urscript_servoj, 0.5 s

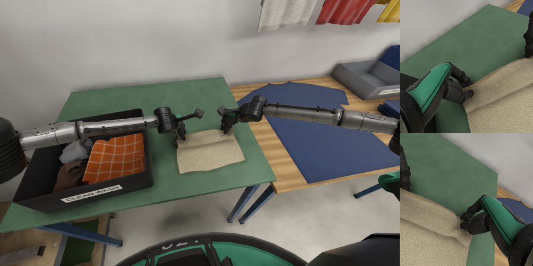R joints 65 58 -89 99 45 -42 64, 516 -213 890, -3 18 -98, 100 -1 -4, 3, tips 13 33 126, 23 50 125, 6 51 125, -10 40 60, -21 39 54. L joints 77 21 -104 87 40 -54 91, 517 -31 890, -4 -18 -98, -100 0 4, 8, tips 17 -31 124, 24 -52 126, 6 -55 125, -10 -40 64, -21 -39 58. Torso joints 358. Base. Head -11 49. Camera 88 -15 1412, 63 -13 -77, -20 -98 1
servoj([1.1300, 1.0156, -1.5598, 1.7291, 0.7835, -0.7291, 1.1176]) # right
rq_move(247) # right
set_thumb([0.013, 0.033, 0.126]) # right
set_index([0.023, 0.050, 0.125]) # right
set_middle([0.006, 0.051, 0.125]) # right
set_ring([-0.010, 0.040, 0.060]) # right
set_little([-0.021, 0.039, 0.054]) # right
servoj([1.3357, 0.3591, -1.8162, 1.5110, 0.6921, -0.9503, 1.5929]) # left
rq_move(235) # left
set_thumb([0.017, -0.031, 0.124]) # left
set_index([0.024, -0.052, 0.126]) # left
set_middle([0.006, -0.055, 0.125]) # left
set_ring([-0.010, -0.040, 0.064]) # left
set_little([-0.021, -0.039, 0.058]) # left
set_torso([0.358])
set_base([0.000, 0.000, 0.0000])
set_head([-0.1992, 0.8483])

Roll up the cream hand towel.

servoj([1.1098, 1.0653, -1.5422, 1.7954, 0.6851, -0.7062, 1.1741]) # right
rq_move(255) # right
set_thumb([0.017, 0.057, 0.118]) # right
set_index([0.021, 0.041, 0.121]) # right
set_middle([0.005, 0.042, 0.121]) # right
set_ring([-0.010, 0.041, 0.057]) # right
set_little([-0.021, 0.041, 0.052]) # right
servoj([1.3521, 0.3892, -1.8276, 1.5908, 0.5862, -0.9771, 1.6752]) # left
rq_move(255) # left
set_thumb([0.017, -0.050, 0.119]) # left
set_index([0.021, -0.041, 0.122]) # left
set_middle([0.006, -0.047, 0.122]) # left
set_ring([-0.010, -0.041, 0.058]) # left
set_little([-0.021, -0.040, 0.053]) # left
set_base([0.000, 0.000, 0.0001])
